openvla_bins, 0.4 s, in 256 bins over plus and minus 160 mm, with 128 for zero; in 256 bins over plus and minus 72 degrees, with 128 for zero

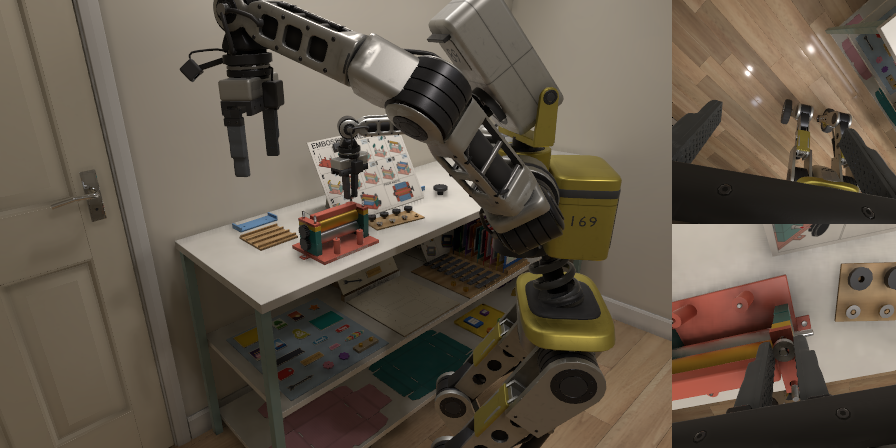R 46 -93 1499, 5 92 38, 77 -28 58, 20. L -119 -102 739, 5 92 38, 25 -38 89, 110. Base. Camera 622, -5 -92 -38

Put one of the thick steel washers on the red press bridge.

128 134 131 128 128 128 22 128 128 128 128 128 128 255 128 128 128
